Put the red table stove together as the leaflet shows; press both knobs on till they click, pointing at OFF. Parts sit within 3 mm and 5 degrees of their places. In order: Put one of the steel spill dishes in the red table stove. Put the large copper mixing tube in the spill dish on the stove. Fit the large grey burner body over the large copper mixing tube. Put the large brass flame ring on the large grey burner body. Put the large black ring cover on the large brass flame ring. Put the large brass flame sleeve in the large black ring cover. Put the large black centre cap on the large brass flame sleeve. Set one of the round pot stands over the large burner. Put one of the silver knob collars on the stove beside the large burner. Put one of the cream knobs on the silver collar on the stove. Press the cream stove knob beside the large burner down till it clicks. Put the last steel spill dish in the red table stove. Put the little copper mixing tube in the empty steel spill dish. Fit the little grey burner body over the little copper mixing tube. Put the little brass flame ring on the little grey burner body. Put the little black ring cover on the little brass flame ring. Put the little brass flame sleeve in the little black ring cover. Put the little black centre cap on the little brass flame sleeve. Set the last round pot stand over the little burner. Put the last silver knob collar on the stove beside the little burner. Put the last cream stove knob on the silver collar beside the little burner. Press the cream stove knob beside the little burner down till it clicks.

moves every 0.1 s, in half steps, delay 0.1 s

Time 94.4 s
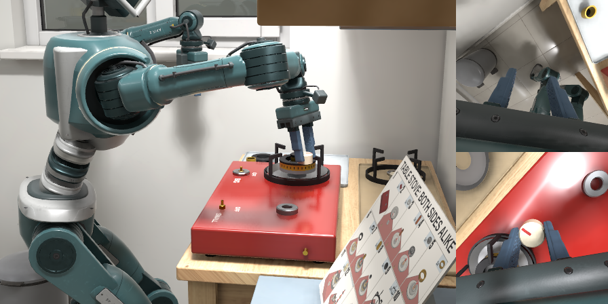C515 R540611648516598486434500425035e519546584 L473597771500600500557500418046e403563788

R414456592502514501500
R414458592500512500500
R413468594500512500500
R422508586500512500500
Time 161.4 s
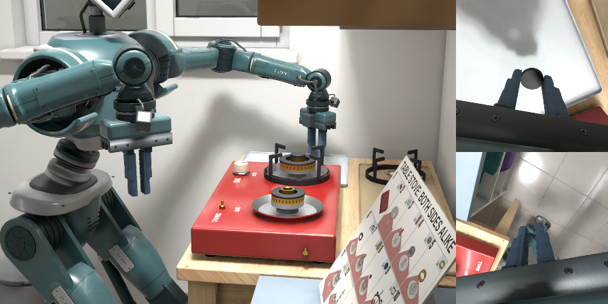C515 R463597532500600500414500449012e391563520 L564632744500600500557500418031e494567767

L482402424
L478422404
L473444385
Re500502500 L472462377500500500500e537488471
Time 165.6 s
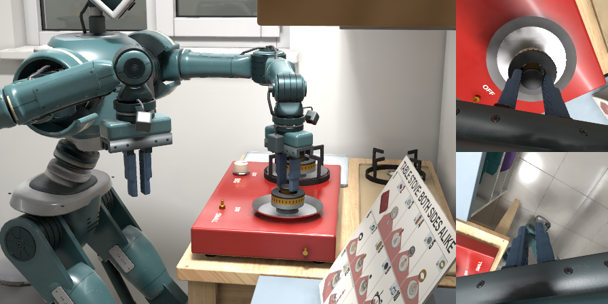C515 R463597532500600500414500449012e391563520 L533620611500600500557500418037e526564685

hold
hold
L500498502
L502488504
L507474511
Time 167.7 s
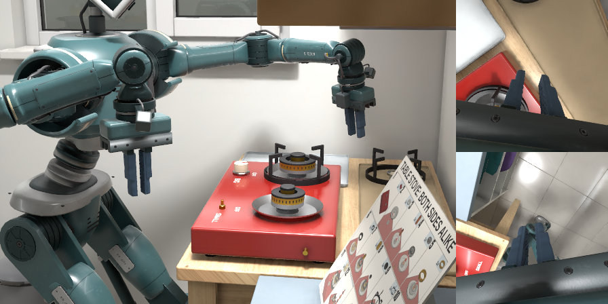C515 R463597532500600500414500449012e391563520 L587610693515598511557500418022e521560735

L568538602505500492500
L562554596504500494500
L554564579504500494500
L545568564
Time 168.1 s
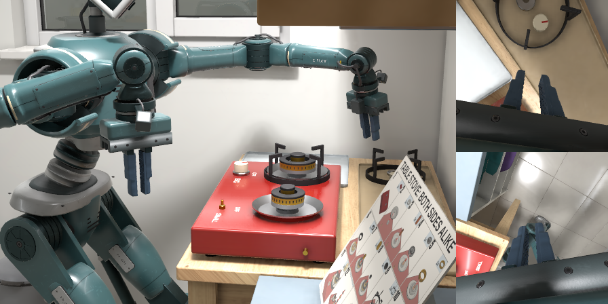C515 R463597532500600500414500449012e391563520 L600620714519597514558500418022e521564736

L529554539
L516538521500500498500
L507518507
hold
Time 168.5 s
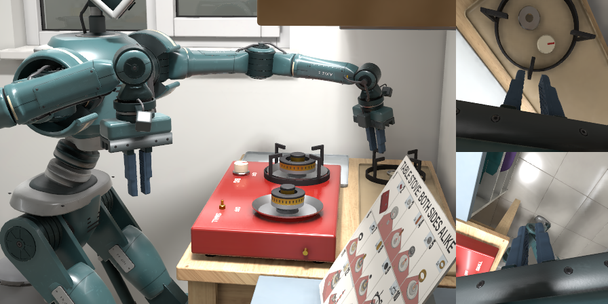C515 R463597532500600500414500449012e391563520 L604629720521597515558500418022e522568733

hold
hold
L498516500
L498532500500498500500
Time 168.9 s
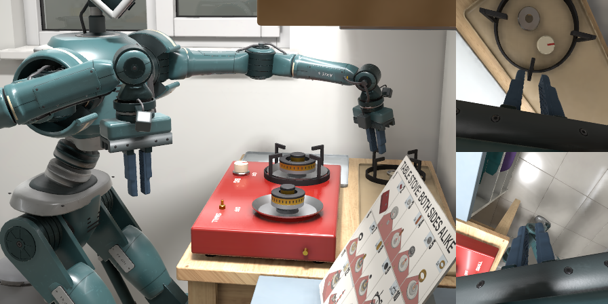C515 R463597532500600500414500449012e391563520 L604630720521597515558500418022e522568733

L498550500500496500500
L500556500
L498550498
L500532498500500500478
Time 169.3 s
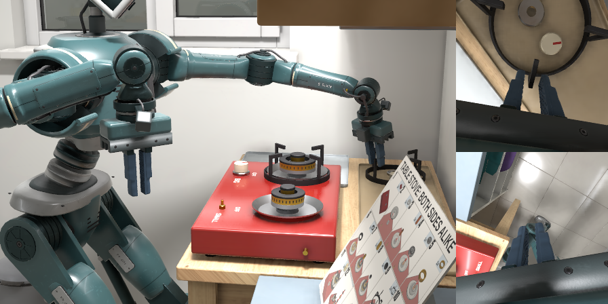C515 R463597532500600500414500449012e391563520 L604640720521597515559500419022e522573732

L500516500
L500506500
L500502500
hold
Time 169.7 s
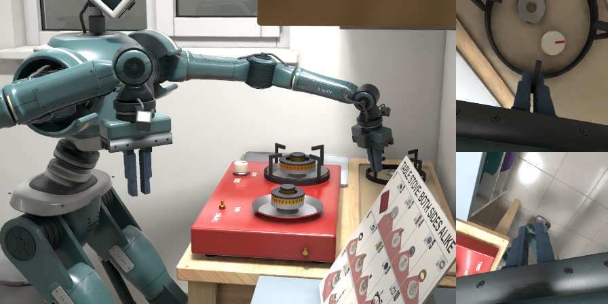C515 R463597532500600500414500449012e391563520 L604642720521597515559500419006e522574731

hold
L500488500
L500470500
L502438500
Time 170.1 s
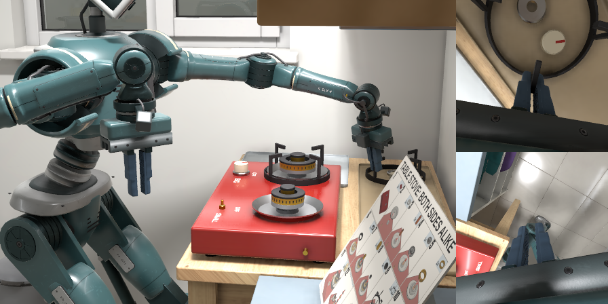C515 R463597532500600500414500449012e391563520 L604640720520597515559500419006e522573731

L498410498502502496500
L485390483502510496500
L469390463500518498500
L449406440500530500500
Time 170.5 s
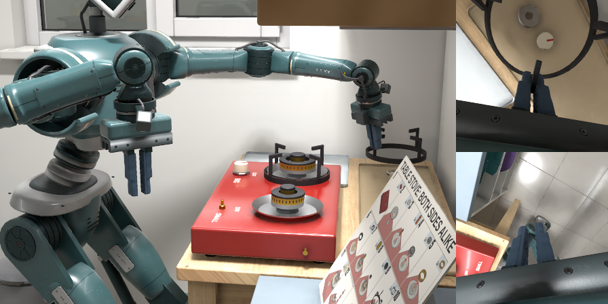C515 R463597532500600500414500449012e391563520 L601620716522597514554500416006e520564737

L432428422500538500500
L421446409500544500500
L420460407500546500500e486482521
L416468403500548498500e491484513
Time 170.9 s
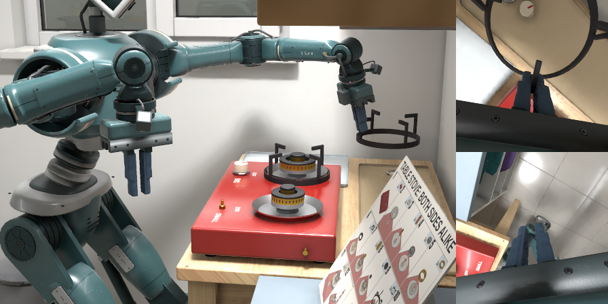C515 R463597532500600500414500449012e391563520 L586608698524597507526500403006e516559744

L414472402500548498500e498486502
L414472402500548500500e502488494
L414472400500548500500e507484485
L414470400498548500500
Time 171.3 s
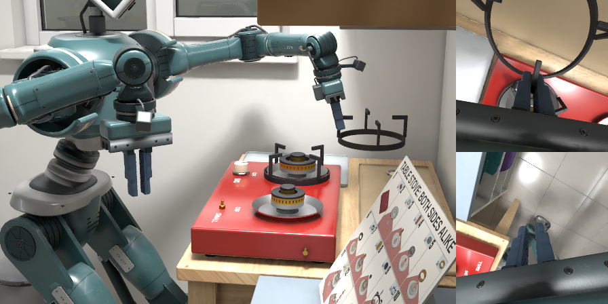C515 R463597532500600500414500449012e391563520 L568602678525597498492500400006e516556743

L414472402500548500500
L414472400500548500500
L412472400498548498500
L414476402498548498500
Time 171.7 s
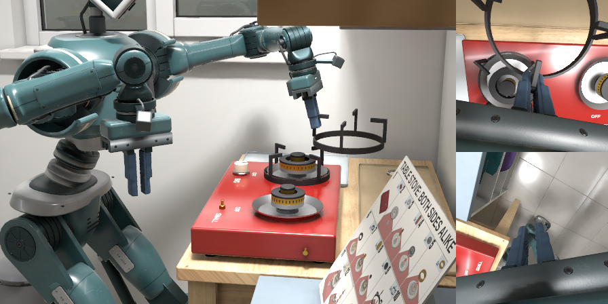C515 R463597532500600500414500449012e391563520 L549597657523597490458500409006e520553735

L414484404498548500500
L412498402498548500500e522490434
L414512404498548500500e520496431
L426532420498540498500e516504433
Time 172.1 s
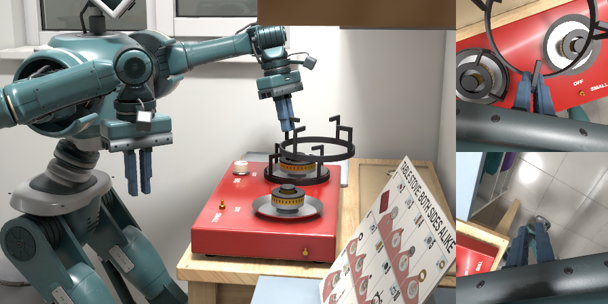C515 R463597532500600500414500449012e391563520 L531596637518597482429500430006e525551721

L441546437498532500500
L463540459498520500500
L480528478498510500500
L493514491498504498500
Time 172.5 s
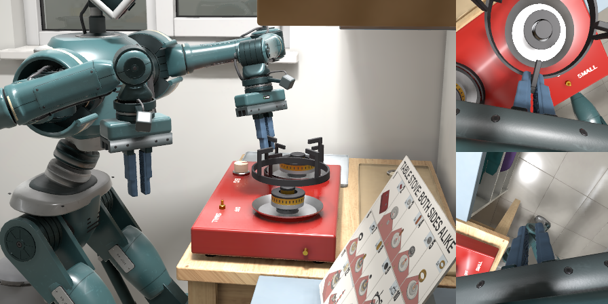C515 R463597532500600500414500449012e391563520 L522604627514597480418500442006e527555712

L498504498
hold
hold
L500508500
L500524500
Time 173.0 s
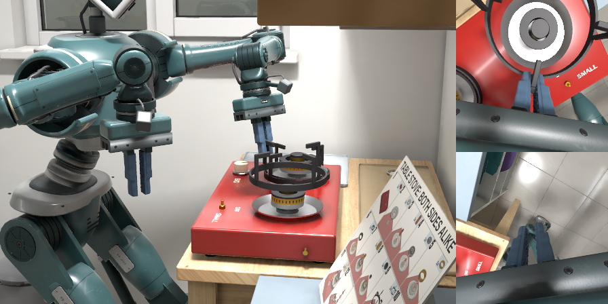C515 R463597532500600500414500449012e391563520 L522606627515597480418500443006e527555712

L498546502
L498562502496498500500
L498558502
L498546502
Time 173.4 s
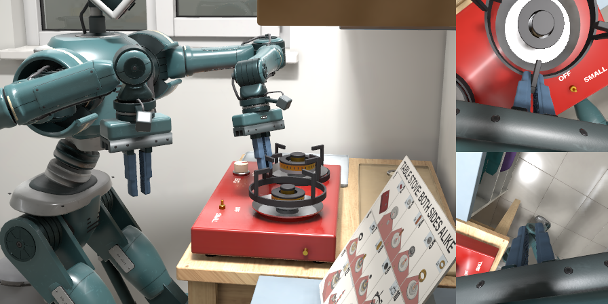C515 R463597532500600500414500449012e391563520 L522618627514597479418500442006e527562712

L500530500
L500522500
L500518500
L498514500
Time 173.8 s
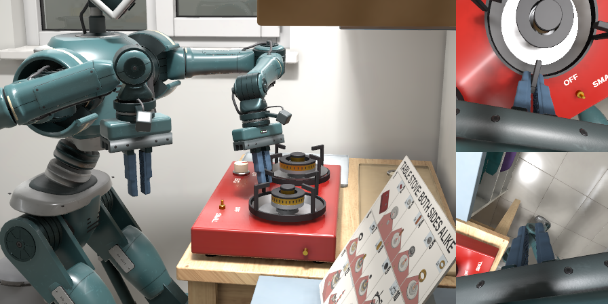C515 R463597532500600500414500449012e391563520 L522623627515597479418500442006e527565712

L500508500
hold
L500498500500500498500
hold
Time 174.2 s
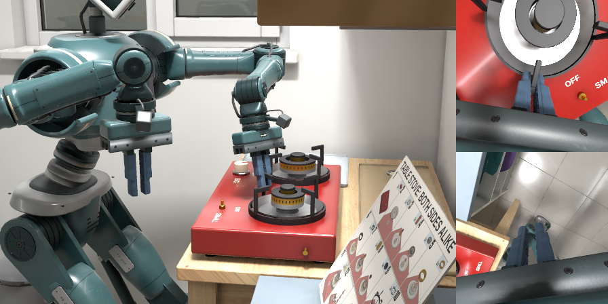C515 R463597532500600500414500449012e391563520 L521624627515597479418500442006e527565712

L500500500500500498516
L500500500500500500500
hold
hold
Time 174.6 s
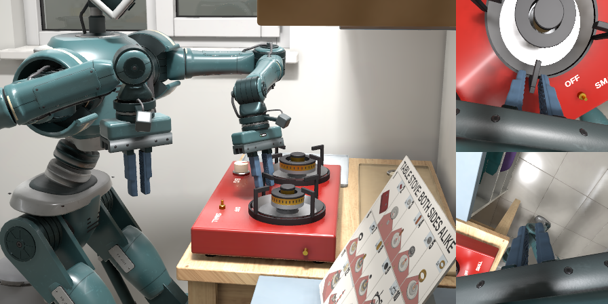C515 R463597532500600500414500449012e391563520 L521624627515597479418500442022e527565712

L500500500
L500488500
L500470500
L500444500
L500428500
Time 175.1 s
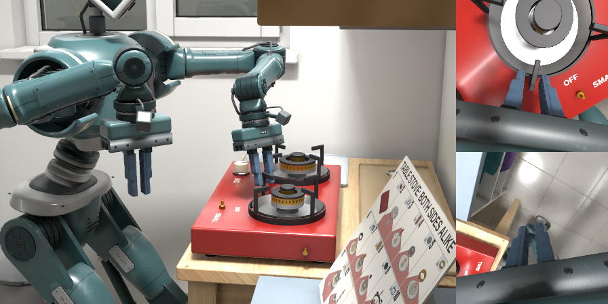C515 R463597532500600500414500449012e391563520 L521620627515597479418500442022e527562712

L500436500
L500458500
L502480500
hold
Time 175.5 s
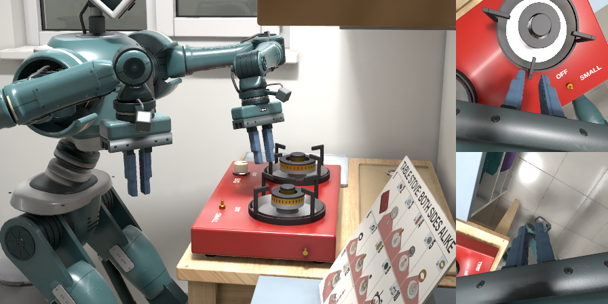C515 R463597532500600500414500449012e391563520 L521609627515597479418500442022e527557713

L500500500
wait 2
L500500500 B500503498
B501509494
B502516489
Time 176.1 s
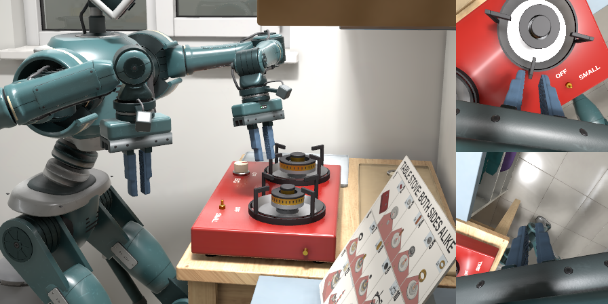C515 R463597532500600500414500450012e391563522 L522608627515597479418500443022e528557713

B503522485
B503527482
B504531480
B504534478
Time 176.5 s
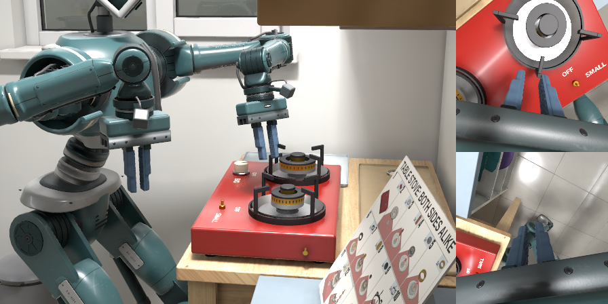C515 R462597540500600500411500454012e389563533 L525608632514597478415500447022e536557717

B504535476
B504536475
B505535476
B504533478
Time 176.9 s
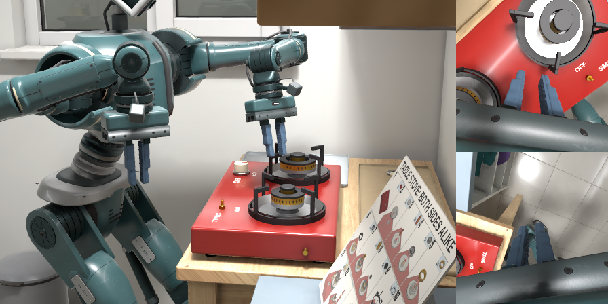C515 R461597550500600500408500460012e388563549 L530608638512597477412500452022e547557722

B504530480
B503525483
B502519487
B501513491
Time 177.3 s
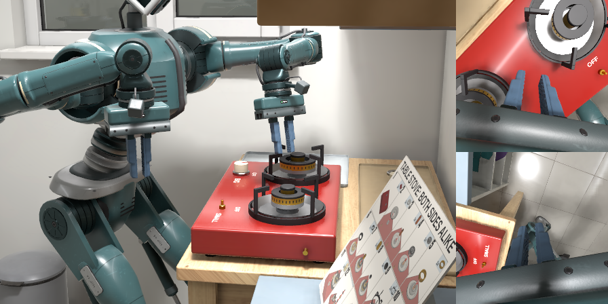C515 R460597558500600500406500465012e388563561 L535608642511597476410500457022e555557725

B501507495
hold
hold
hold
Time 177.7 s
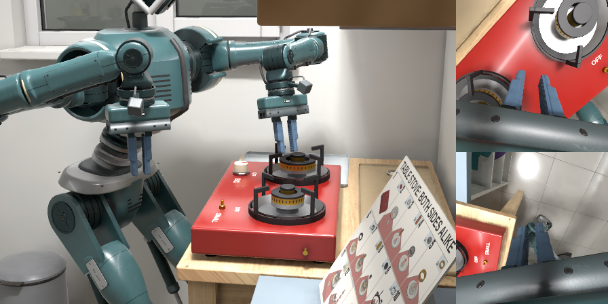C515 R460597560500600500406500466012e388563562 L536608643511597476409500459022e557557726

hold
hold
L509500509500494500500
L523500524502488500533
L543500548504476502500
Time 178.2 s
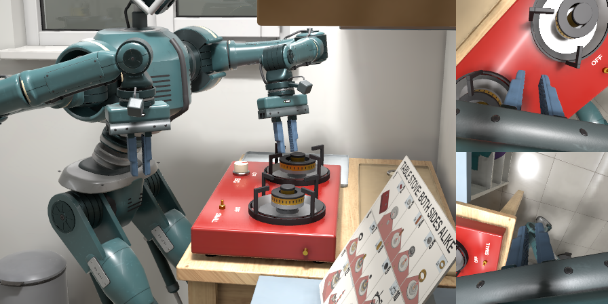C515 R460597560500600500406500466012e388563562 L537608644511597477410500456022e557557728

L561502566504466504500
L577502584504456504500
L584502596507450505500
L589500599507448505500
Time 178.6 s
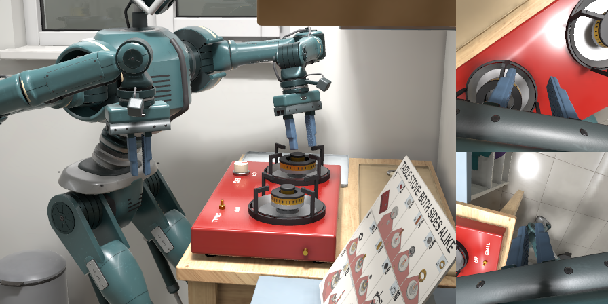C515 R460597560500600500406500466012e388563562 L550609659514598483425499434055e556558744

L589500599507448505500
L589502597505448506500e478498575
L587502598505450506500
L589500597505448506500
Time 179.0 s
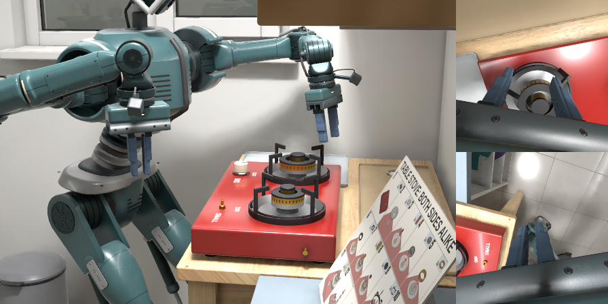C515 R460597560500600500406500466012e388563562 L569609680514599492455499411055e551559760

L589502597503448508500
L586502596503450508500
L587502598503448506500
L584508594501450506500
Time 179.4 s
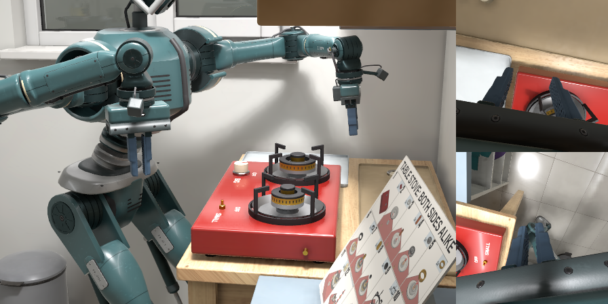C515 R460597560500600500406500466012e388563562 L587609701510600499490500400055e547560768

L584516594501450506500
L584532590501450506500
L579548586499452506500
L575566579498456504500e507514485
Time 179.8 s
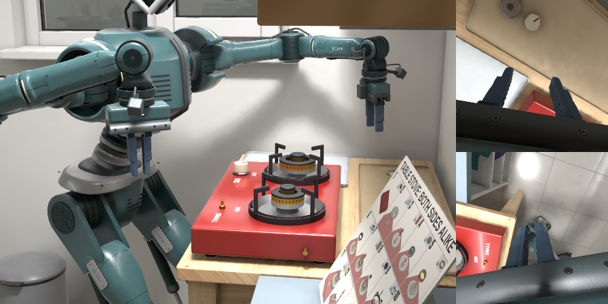C515 R460597560500600500406500466012e388563562 L605614721504600501527500404055e547563770

L568576571498462504500
L556582558498468502500
L543580544498474502500
L529562529500484500500
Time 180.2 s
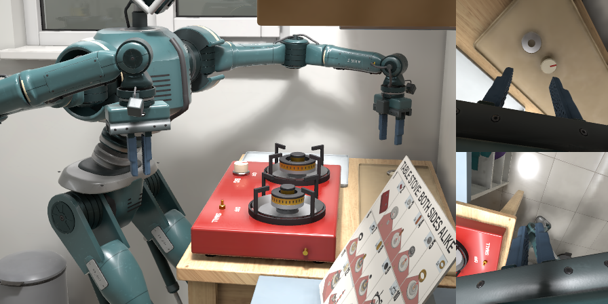C515 R460597560500600500406500466012e388563563 L618630735500600500552500415055e550568764

L518538514500492500500
L509516505
hold
hold
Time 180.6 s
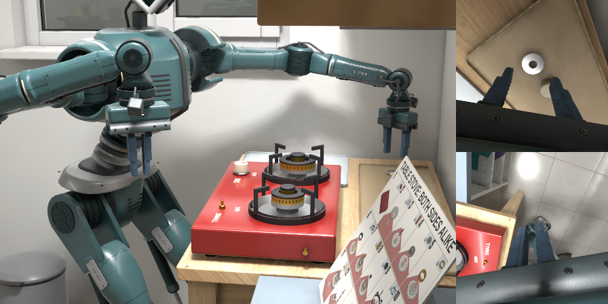C515 R460597560500600500406500466012e388563563 L621637738500600500557500418055e551570761

hold
hold
L500516500
L500532498
L500550498
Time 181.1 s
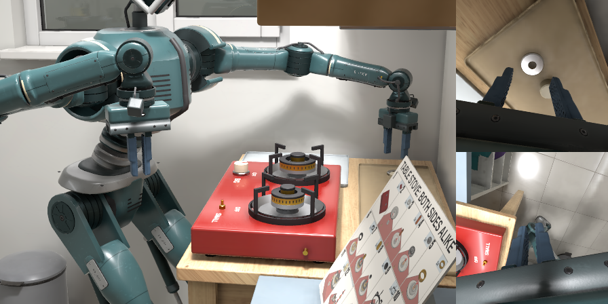C515 R460597560500600500406500466012e388563563 L621639738500600500557500418055e551572761

L502558498
L500552500
L500534500500498500485
L500516500
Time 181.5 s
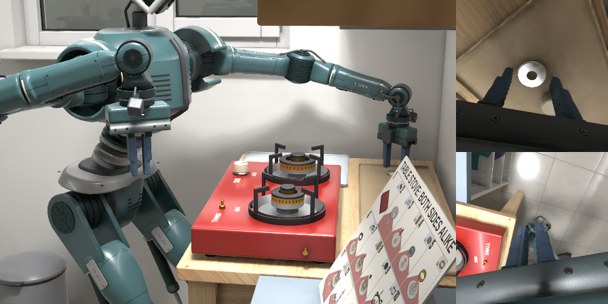C515 R460597560500600500406500466012e388563563 L621649738500600500557500418053e551576758

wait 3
L500502500500500500495
hold
hold
L500490500
L500470500
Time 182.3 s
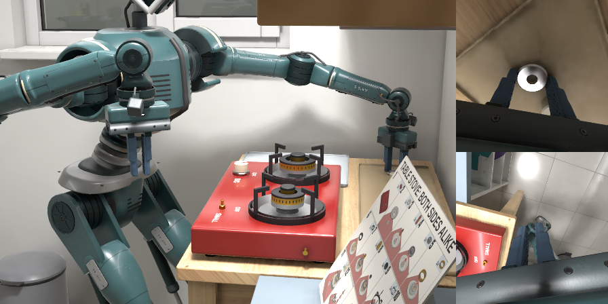C515 R460597560500600500406500466012e388563563 L621650738500600500558500418043e551576758

L500436500
L500408500
L498384498
L491376491500502500500
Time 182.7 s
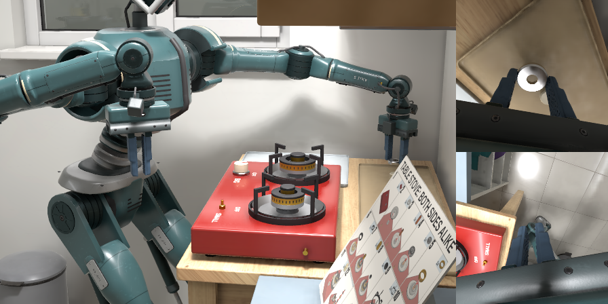C515 R460597560500600500406500466012e388563563 L621636738500600500558500418043e551569762

L471384471
L451402451500504500500
L428436429500504500500e485474528
L413466415500506502500e490482519
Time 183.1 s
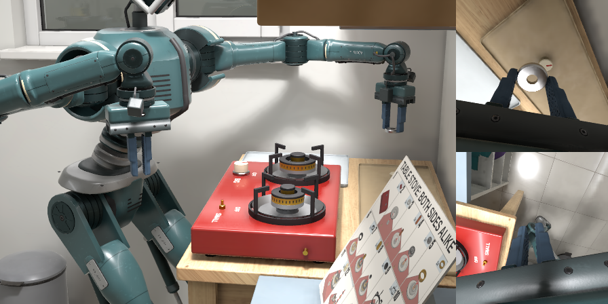C515 R460597560500600500406500466012e388563562 L614613731501600500556499417043e548561768

L404488407500506502500
L404496406500506502500
L404500406500506502500
L406500405498506502500
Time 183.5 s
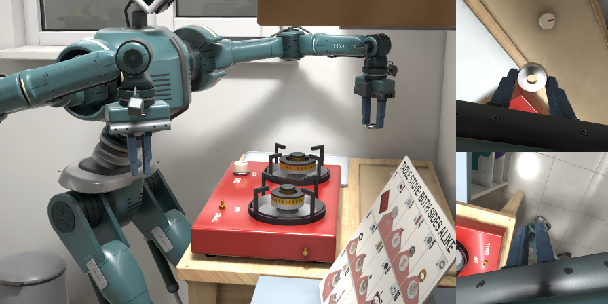C515 R460597560500600500406500466012e387563563 L594610712501600501552500415043e547560769

L406500405498506502500e515496470
L404500406498506500500e518488460
L403500404500506500500
L406498407500506502500
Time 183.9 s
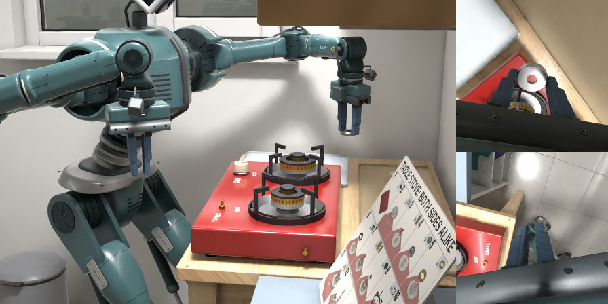C515 R460597560500600500406500466012e388564562 L574610692501600500548500413043e551559761

L406498405500506502500
L406498405498506500500
L406500407498506500500
L406498407498506500500
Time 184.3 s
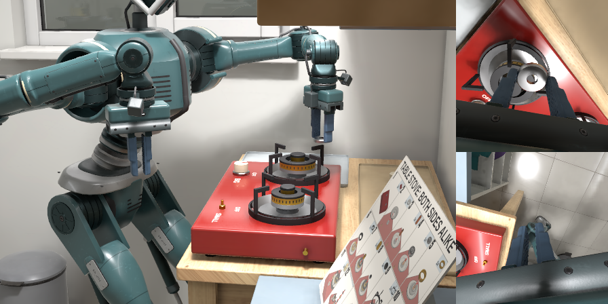C515 R460597560500600500406500466012e388564562 L554609672500600500545500411043e556558744

L406498407500506500500e507484393
L406498405500506500500
L406498407500506500500
L406498407498506502500
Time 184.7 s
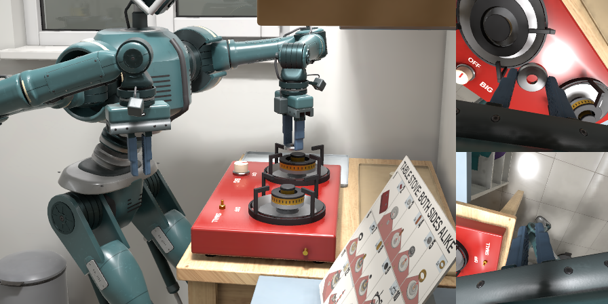C515 R460597560500600500406500466012e388563562 L535609652501600501541500409043e556555720

L406498407498506500500
L406500405498506500500
L406508407498506500500
L410522413498506500500
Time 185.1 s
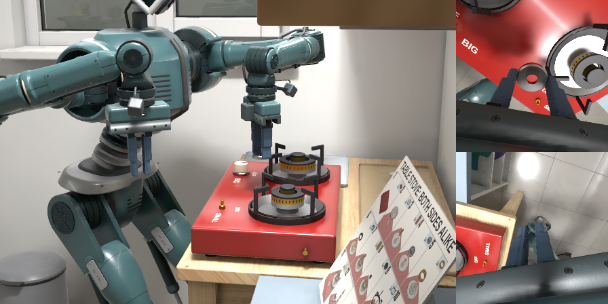C515 R460597560500600500406500466012e388563562 L515609632500600500537500407043e548555696

L428548429
L453566451500502500500
L475560474
L493542491498502500500
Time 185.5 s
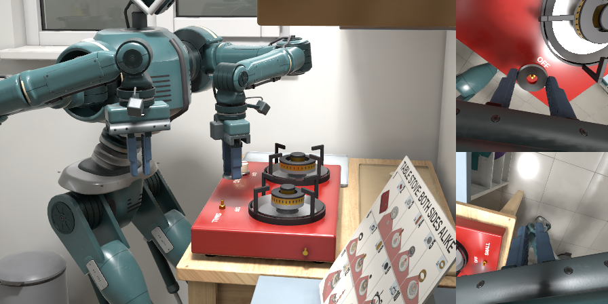C515 R460597560500600500406500466012e388563562 L501619619500600501534501406043e540561682

L500522498
hold
hold
hold
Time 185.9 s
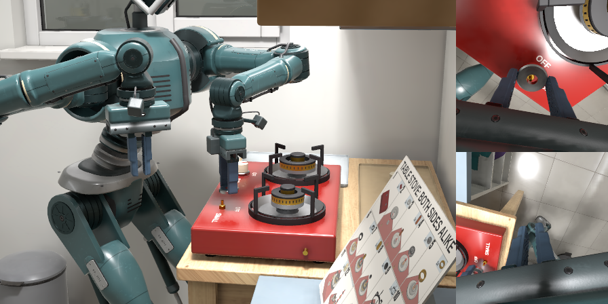C515 R460597560500600500406500466012e388563562 L501623619500600500534500406043e540562682

L489504495
L479508490
L479520492
L487530495
L494532497
